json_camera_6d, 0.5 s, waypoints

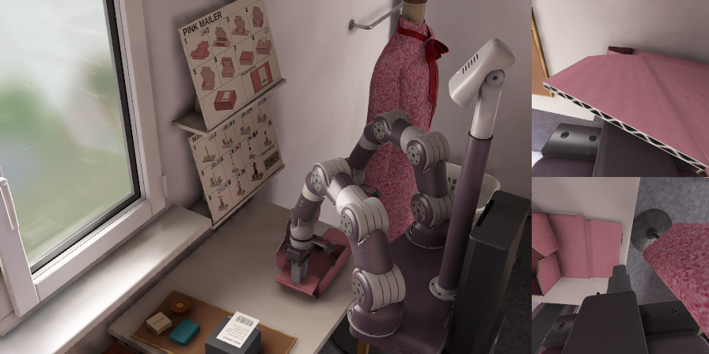R 293 146 2184, -1 83 56, 27 -54 80, 0. L 104 306 1927, -3 86 51, 51 -42 75, 25. Base. Camera 2151, 0 -83 -55
{"right": {"position": [0.293, 0.146, 2.184], "rotation": [-0.964, -0.160, 0.213, 0.266, -0.539, 0.799], "gripper": 0.000}, "left": {"position": [0.104, 0.306, 1.927], "rotation": [-0.858, -0.280, 0.431, 0.514, -0.423, 0.747], "gripper": 0.025}, "base": [0.000, 0.000, 0.000]}

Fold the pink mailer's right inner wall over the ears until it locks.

{"right": {"position": [0.294, 0.152, 2.210], "rotation": [-0.891, -0.249, 0.381, 0.455, -0.513, 0.728], "gripper": 0.000}, "left": {"position": [0.104, 0.314, 1.932], "rotation": [-0.857, -0.281, 0.431, 0.513, -0.411, 0.754], "gripper": 0.026}, "base": [0.000, 0.000, 0.000]}
